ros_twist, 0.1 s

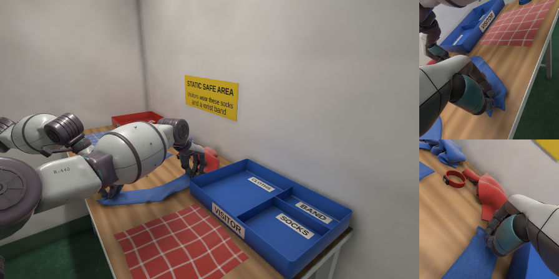R 783 -195 19, 0 0 -100, 95 31 0, 0, tips 22 54 149, 29 72 153, 6 69 151. L 477 -141 22, 0 0 -100, -80 60 0, 3, tips 22 -47 154, 30 -70 155, 6 -70 154. Base. Camera 382 -884 477, 54 76 -36, 82 -57 1

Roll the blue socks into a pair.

right_twist: {linear: {x: -0.006, y: 0.004, z: -0.007}, angular: {x: 0.00, y: 0.00, z: 0.00}}
right_gripper: {position: 0.000}
right_thumb: {thumb_x: -0.003, thumb_y: 0.015, thumb_z: 0.002}
right_index: {index_x: 0.005, index_y: -0.016, index_z: 0.002}
right_middle: {middle_x: 0.000, middle_y: 0.000, middle_z: 0.000}
left_twist: {linear: {x: 0.000, y: 0.000, z: 0.000}, angular: {x: 0.00, y: 0.00, z: 0.00}}
left_gripper: {position: 0.000}
left_thumb: {thumb_x: -0.001, thumb_y: -0.014, thumb_z: 0.000}
left_index: {index_x: 0.000, index_y: 0.027, index_z: 0.001}
left_middle: {middle_x: 0.000, middle_y: 0.015, middle_z: 0.000}
cmd_vel: {linear: {x: 0.000, y: 0.000}, angular: {z: 0.00}}
